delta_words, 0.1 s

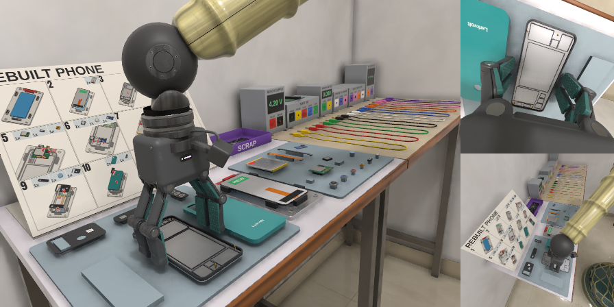R -82 233 391, 0 100 0, -70 0 -71, 87. Camera 1140, -2 29 96, 100 7 0

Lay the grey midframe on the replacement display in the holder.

R right 0 tipaway 0 close 17
